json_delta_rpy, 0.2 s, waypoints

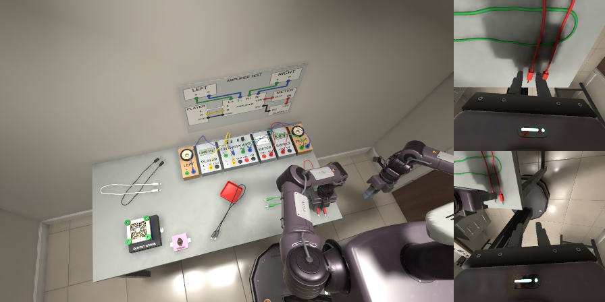R 327 -268 949, -29 29 -91, 7 -94 -32, 27. L 327 -76 825, -32 1 -95, -3 -100 0, 27. Base. Camera 85 419 2067, 45 -7 -89, -15 -99 0

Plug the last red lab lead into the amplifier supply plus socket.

{"right": {"position": {"x": -0.4, "y": -0.3, "z": -0.1}, "rotation": {"roll": 0.1, "pitch": 0.0, "yaw": 0.0}}, "left": {"position": {"x": -0.2, "y": -0.4, "z": -9.1}, "rotation": {"roll": 0.0, "pitch": -0.2, "yaw": 0.0}}}
